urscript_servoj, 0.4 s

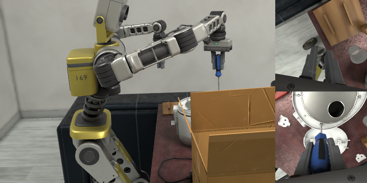R joints 109 -1 -97 56 -72 95 -2, 510 26 325, 1 -1 -100, -85 52 -2, 24. L joints 96 96 -87 127 96 -98 74, 290 391 243, -1 0 -100, 69 -73 0, 15. Torso joints 395. Base. Camera 128 -1618 817, 1 94 -33, 100 -4 -7
servoj([1.8957, -0.0120, -1.6857, 0.9743, -1.2559, 1.6611, -0.0426]) # right
rq_move(200) # right
servoj([1.6818, 1.6794, -1.5122, 2.2132, 1.6680, -1.7189, 1.2995]) # left
rq_move(221) # left
set_torso([0.395])
set_base([0.000, 0.000, 0.0000])

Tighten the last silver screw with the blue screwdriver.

servoj([1.9097, -0.0432, -1.7462, 0.9336, -1.2056, 1.6457, 0.7869]) # right
rq_move(255) # right
servoj([1.6819, 1.6770, -1.5123, 2.2106, 1.6682, -1.7192, 1.2991]) # left
set_base([0.000, 0.000, -0.0001])
